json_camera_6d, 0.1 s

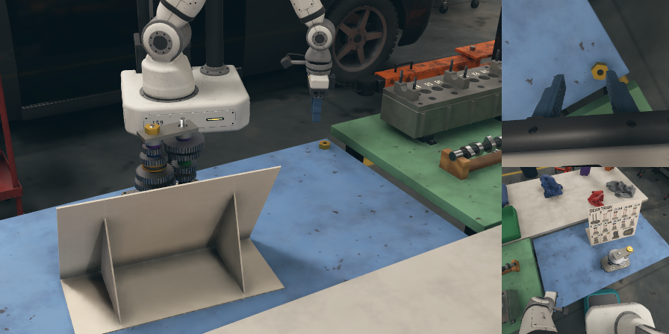R 177 -147 1904, -2 88 47, 0 -47 88, 48. Base. Camera 902, 2 -88 -48
{"arm": {"position": [0.177, -0.147, 1.904], "rotation": [-1.000, -0.017, -0.008, 0.001, -0.474, 0.880], "gripper": 0.048}, "base": [0.000, 0.000, 0.000]}

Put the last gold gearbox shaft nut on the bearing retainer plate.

{"arm": {"position": [0.202, -0.128, 1.935], "rotation": [-0.978, 0.085, -0.188, -0.206, -0.473, 0.856], "gripper": 0.048}, "base": [0.000, 0.000, 0.000]}
